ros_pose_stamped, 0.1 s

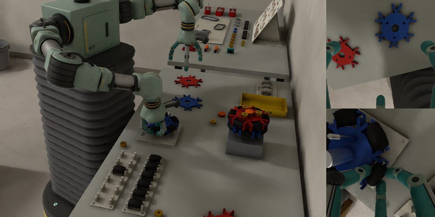R 482 -115 886, -12 32 -94, 33 -88 -34, 22, tips 0 -26 147, 13 9 148, -14 9 148. L 361 284 999, 0 -1 -100, 55 -84 1, 139, tips 0 78 147, 67 -39 146, -67 -39 147. Base. Camera 1157 -1076 1651, -48 72 -50, 82 57 2
right_pose: {position: {x: 0.4816, y: -0.1151, z: 0.8863}, orientation: {x: -0.969, y: -0.176, z: 0.033, w: 0.172}}
right_gripper: {position: 0.0224}
right_thumb: {thumb_x: 0.0000, thumb_y: -0.0256, thumb_z: 0.1473}
right_index: {index_x: 0.0131, index_y: 0.0085, index_z: 0.1479}
right_middle: {middle_x: -0.0137, middle_y: 0.0088, middle_z: 0.1480}
left_pose: {position: {x: 0.3606, y: 0.2838, z: 0.9995}, orientation: {x: 0.958, y: 0.287, z: -0.001, w: 0.003}}
left_gripper: {position: 0.1393}
left_thumb: {thumb_x: 0.0000, thumb_y: 0.0779, thumb_z: 0.1467}
left_index: {index_x: 0.0670, index_y: -0.0388, index_z: 0.1464}
left_middle: {middle_x: -0.0673, middle_y: -0.0387, middle_z: 0.1467}
base: {forward: 0.0000, left: 0.0000, turn_left: 0.000}

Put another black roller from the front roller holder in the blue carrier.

right_pose: {position: {x: 0.4816, y: -0.1151, z: 0.8859}, orientation: {x: -0.969, y: -0.176, z: 0.033, w: 0.172}}
right_gripper: {position: 0.0076}
right_thumb: {thumb_x: 0.0000, thumb_y: -0.0225, thumb_z: 0.1446}
right_index: {index_x: 0.0121, index_y: 0.0055, index_z: 0.1459}
right_middle: {middle_x: -0.0117, middle_y: 0.0052, middle_z: 0.1461}
left_pose: {position: {x: 0.3607, y: 0.2839, z: 0.9994}, orientation: {x: 0.958, y: 0.287, z: 0.000, w: 0.003}}
left_gripper: {position: 0.1388}
left_thumb: {thumb_x: 0.0000, thumb_y: 0.0778, thumb_z: 0.1468}
left_index: {index_x: 0.0664, index_y: -0.0384, index_z: 0.1464}
left_middle: {middle_x: -0.0673, middle_y: -0.0386, middle_z: 0.1468}
